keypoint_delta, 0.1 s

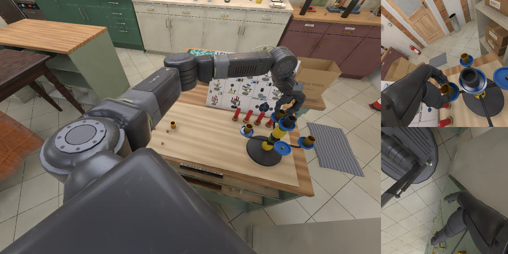R 245 717 -246, -47 48 -74, 42 86 30, 96, tips 15 -12 123, 24 105 124, 6 106 125, -10 40 66, -21 39 60. L 371 422 387, -3 100 -7, -100 -3 -1, 20, tips 15 -26 124, 24 -61 125, 6 -61 125, -10 -43 56, -22 -42 51. Base. Head 44 53. Camera 1452, 0 80 60, 100 0 0

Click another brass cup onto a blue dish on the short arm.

R500500500500500500500500500t500500500i499500500m500500500r500500500l499500501 L500508500515501499484500499t504467487i497517493m499516493r500501500l501500500 B500500500
